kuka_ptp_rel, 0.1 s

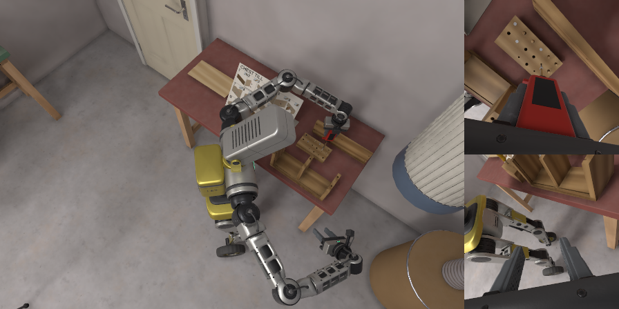R joints 74 73 -83 90 -43 86 -71, 379 -281 226, -26 74 -62, 93 2 -36, 50. L joints 101 30 -109 71 103 -81 114, 548 190 223, 0 0 -100, 96 -26 0, 42. Torso joints 477. Base. Camera -17 -509 1580, 4 43 -90, 99 -12 -2

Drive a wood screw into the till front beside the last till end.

R: PTP_REL {A1 -1.35, A2 -0.35, A3 -0.41, A4 -0.65, A5 3.79, A6 -1.41, A7 5.90}
L: PTP_REL {A1 -0.03, A2 -0.02, A3 0.00, A4 -0.06, A5 0.01, A6 0.00, A7 -0.05}
L: GRIP(31.9)
